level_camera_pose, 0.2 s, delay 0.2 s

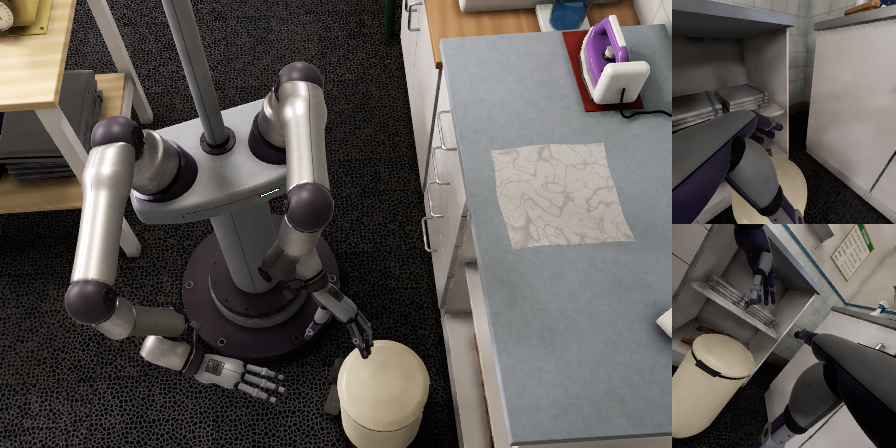R -263 1685 511, 44 89 -14, 84 -46 -27, 106, tips 17 -13 136, 33 159 105, 5 171 109, -22 162 104. L -56 1603 582, -10 82 -56, -95 9 31, 106, tips 11 20 132, 30 -129 131, 6 -130 135, -19 -129 130. Camera 2220, -3 87 50, 100 3 0
R434921378544589486584454473106t500500500i500500500m500500500r500500500 L486901396490582444405509531106t500500500i500500500m500500500r500500500

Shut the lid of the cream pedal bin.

done
